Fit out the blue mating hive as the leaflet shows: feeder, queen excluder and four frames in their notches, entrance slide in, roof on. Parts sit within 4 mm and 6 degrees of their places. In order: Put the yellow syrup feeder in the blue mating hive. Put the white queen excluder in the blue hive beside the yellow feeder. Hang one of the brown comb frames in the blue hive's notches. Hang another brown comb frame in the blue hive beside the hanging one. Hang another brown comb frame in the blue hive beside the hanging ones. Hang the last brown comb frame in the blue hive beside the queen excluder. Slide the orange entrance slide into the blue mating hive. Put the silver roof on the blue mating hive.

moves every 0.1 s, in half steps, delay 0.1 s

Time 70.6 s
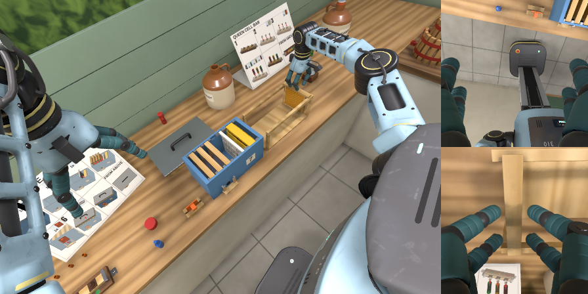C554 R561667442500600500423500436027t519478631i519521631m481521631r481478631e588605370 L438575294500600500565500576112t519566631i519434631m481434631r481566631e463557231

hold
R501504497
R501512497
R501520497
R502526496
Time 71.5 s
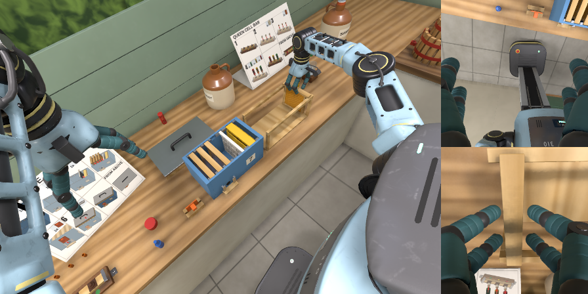C554 R561672442500600500423500436027t519478631i519521631m481521631r481478631e588607371 L438575294500600500565500576112t519566631i519434631m481434631r481566631e463557231

hold
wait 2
Rt500506500i500495500m500495500r500504501
hold
Rt500506500i500495500m500495500r500504500
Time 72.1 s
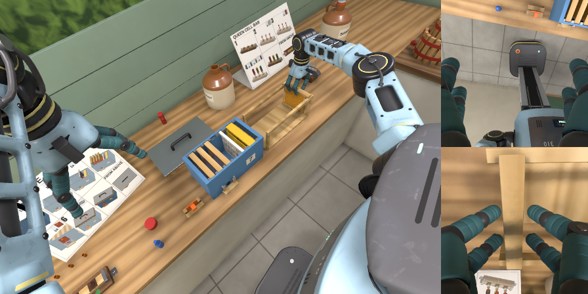C554 R561673442500600500423500436026t519479631i519521631m481521631r481479631e588607371 L438575294500600500565500576112t519566631i519434631m481434631r481566631e463557231

Rt500500499i500498500m500495500r500506500
Ri500500499m500499500r500506500
Rt500505499i500495499m500495499r500504499
Rt500510497i500488495m500488495r500511495
Rt500514495i500480492m500481491r500518491
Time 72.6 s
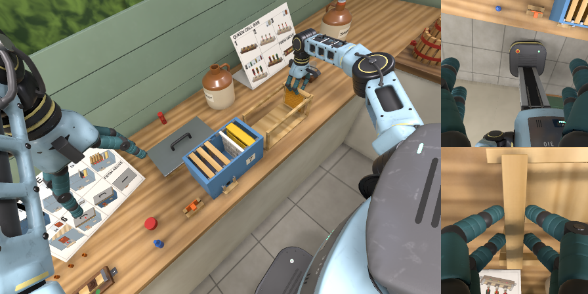C554 R561673442500600500423500436020t519482631i519518631m481518632r481483632e588607371 L438575294500600500565500576112t519566631i519434631m481434631r481566631e463557231

R501490497t500514494i500479491m500478490r500520490
R501476497m500479491r500520492
R499448496t500513495i500479491m500480491r500519492
R499416496
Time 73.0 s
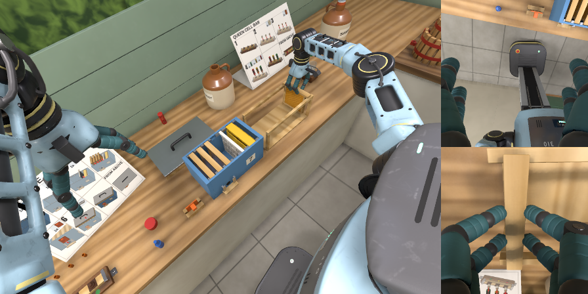C554 R561672443500600500423500436016t519485630i519517631m481516631r481484631e588607371 L438575294500600500565500576112t519566631i519434631m481434631r481566631e463557231

R501388494
R501366494
R498354494
R495348489
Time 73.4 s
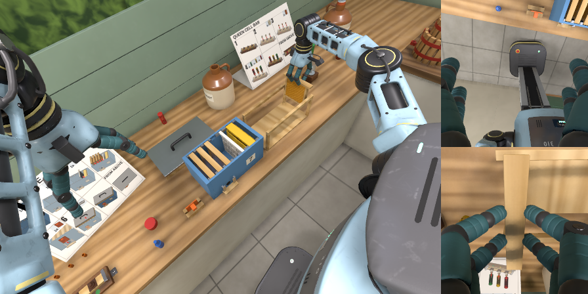C554 R561657443500600500423500436016t519485631i519517631m481516631r481484631e589602370 L438575294500600500565500576112t519566631i519434631m481434631r481566631e463557231

R476362475e470444491
R450390452e497448488
R424424428e518460488
R403456410e525476491
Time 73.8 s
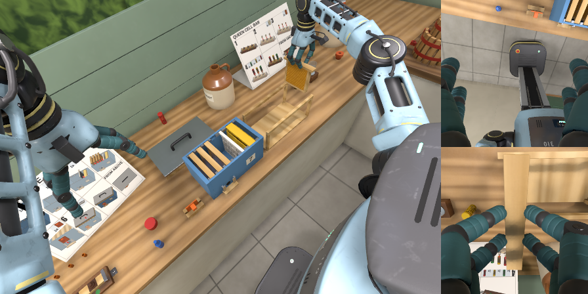C554 R558636440500600501423500436016t519485631i519517631m481516631r481484631e586594369 L438575294500600500565500576112t519566631i519434631m481434631r481566631e463557231

R392480401e519486492
R387492397e505490497
R384498394e492490498
R384500394e478488500
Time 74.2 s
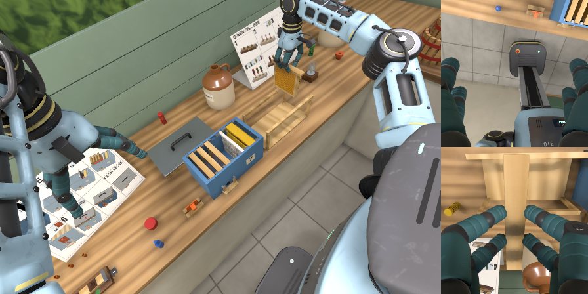C554 R543631427501600501423501436016t519485631i519517631m481516631r481484631e590590368 L438575294500600500565500576112t519566631i519434631m481434631r481566631e463557231

R384500394e467486500
R384500394e457484500
R384500394e447486499
R384500394e436482496
